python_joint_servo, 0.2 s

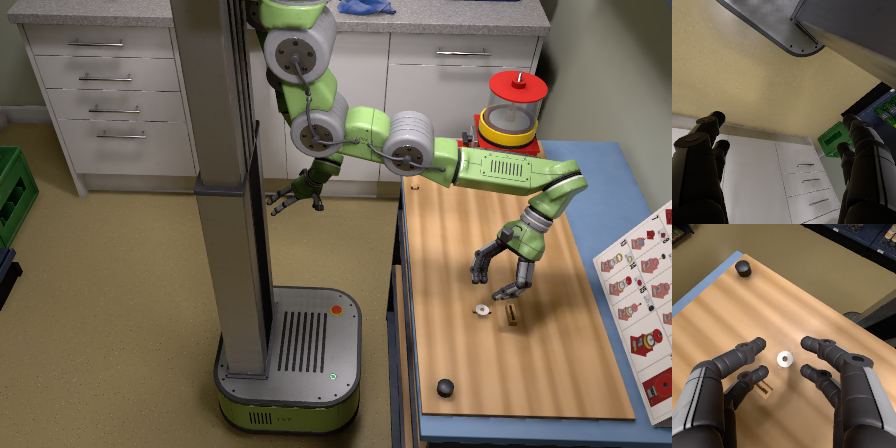R joints 5 11 56 18 30 -142 -83, 471 -333 946, -44 -37 -82, -65 76 0, 38, tips 19 -27 146, 18 27 147, -18 27 147, -18 -27 146. L joints -3 -43 45 24 147 64 -151, -2 257 612, -44 24 -87, -80 -55 25, 126, tips 18 74 147, 18 -74 147, -18 -74 147, -18 74 147. Torso joints 824. Base. Camera 176 -1183 1939, -2 71 -70, 100 4 1
right.servo_j([0.083, 0.192, 0.979, 0.319, 0.517, -2.474, -1.455])
right.gripper.move(0.038)
right.move_thumb(0.019, -0.027, 0.146)
right.move_index(0.018, 0.027, 0.147)
right.move_middle(-0.018, 0.027, 0.147)
right.move_ring(-0.018, -0.027, 0.146)
left.servo_j([-0.048, -0.751, 0.779, 0.424, 2.567, 1.109, -2.636])
left.gripper.move(0.126)
left.move_thumb(0.018, 0.074, 0.147)
left.move_index(0.018, -0.074, 0.147)
left.move_middle(-0.018, -0.074, 0.147)
left.move_ring(-0.018, 0.074, 0.147)
torso.move(0.824)
base.move(0.000, 0.000, 0.000)

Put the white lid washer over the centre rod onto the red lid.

right.servo_j([0.083, 0.194, 0.967, 0.325, 0.507, -2.462, -1.461])
right.move_thumb(0.018, -0.027, 0.146)
right.move_index(0.018, 0.027, 0.146)
right.move_ring(-0.018, -0.026, 0.147)
left.servo_j([-0.049, -0.750, 0.779, 0.424, 2.568, 1.110, -2.636])
